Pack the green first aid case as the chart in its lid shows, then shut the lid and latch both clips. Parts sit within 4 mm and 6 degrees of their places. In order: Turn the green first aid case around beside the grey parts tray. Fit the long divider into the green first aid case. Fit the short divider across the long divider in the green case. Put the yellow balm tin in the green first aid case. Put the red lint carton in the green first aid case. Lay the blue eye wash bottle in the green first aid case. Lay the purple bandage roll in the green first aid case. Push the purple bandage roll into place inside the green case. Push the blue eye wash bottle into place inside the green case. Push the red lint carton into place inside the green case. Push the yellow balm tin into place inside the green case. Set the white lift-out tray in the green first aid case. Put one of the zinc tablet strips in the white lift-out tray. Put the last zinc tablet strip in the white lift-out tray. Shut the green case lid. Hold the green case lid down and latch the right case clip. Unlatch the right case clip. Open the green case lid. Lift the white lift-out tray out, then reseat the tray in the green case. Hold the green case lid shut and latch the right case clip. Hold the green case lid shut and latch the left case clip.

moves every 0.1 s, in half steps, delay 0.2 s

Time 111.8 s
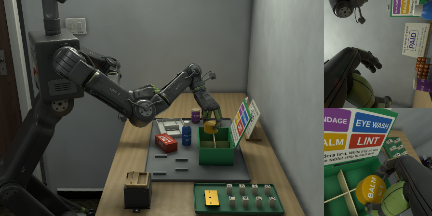C521 R544665627500600500555500417051t516514624i524581626m506579625r490542556l478542551e476640599 L494658682570538560430554548058t515490624i524417625m506417625r490460566l479461560e429632738

R492506532502508499500
hold
R497498502
hold
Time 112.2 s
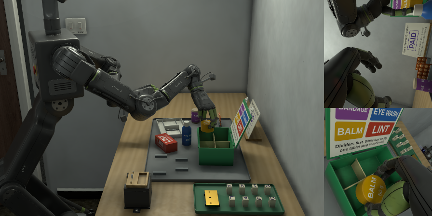C521 R543668637501600500548500412051t516514624i524581626m506579625r490542556l478542551e476639606 L494658682570538560430554548058t515490624i524417625m506417625r490460566l479461560e429632737

hold
hold
R496502498502500499500
R497508495505498497500
R497518495508498497500
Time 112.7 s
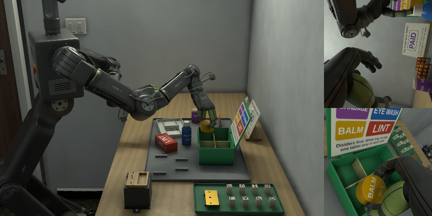C521 R543669637501600501549500413051t516514624i524581626m506579625r490542556l478542551e476639606 L494658682570538560430554548058t515490624i524417625m506417625r490460566l479461560e429632737

R495528496506500498500
R494534499
R497534499
R498530501
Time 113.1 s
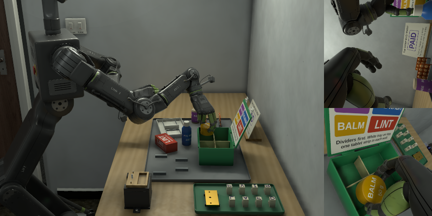C521 R542674636502600505549503413051t516514624i524581626m506579625r490542556l478542551e473643604 L494658681570538560430554548058t515490624i524417625m506417625r490460566l479461560e429632737

R498522501t500511499i499494499r500501500
R497514502
R496508501
R497502499
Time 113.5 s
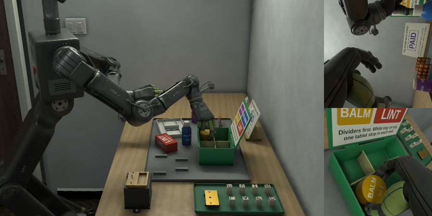C521 R542680636502600505549503413051t516514624i524581625m506579625r490543556l478542551e472644604 L494658682570538560430554548058t515490624i524417625m506417625r490460566l479461560e429632737

hold
hold
hold
R498496501
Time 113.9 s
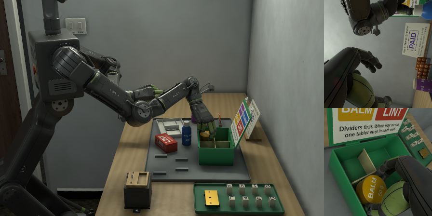C521 R542682636502600505549503413051t516514624i524581625m506579625r490543556l478542551e472645604 L494658682570538560430554548058t515490624i524417625m506417625r490460566l479461560e429632737

R497496502
R498496504
R498496504t500508499i499496500m500496499
R497496502t500503500i500499500m500499500
Rt500499500i500501500m500501500
Rt500497500i500503500m500503500
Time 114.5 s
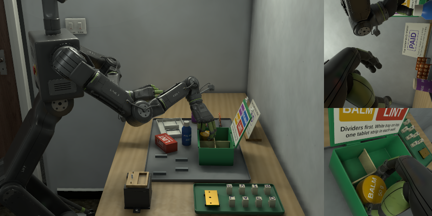C521 R542681637502600505549503413052t516513624i523581625m506579625r490543556l478542551e472645605 L494658682570538560430554548058t515490624i524417625m506417625r490460566l479461560e429632737

Rt500497500i500503500m500503500
Rt500497500i500502500m500503500
hold
Rt500498500m500502500
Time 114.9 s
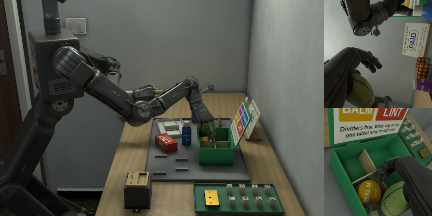C521 R542681636502600505549503413058t516511624i523584625m507582625r490543556l478542551e472645605 L494658682570538560430554548058t515490624i524417625m506417625r490460566l479461560e429632737

Rm500501500
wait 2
Rt499498500
R497496499
R499484498
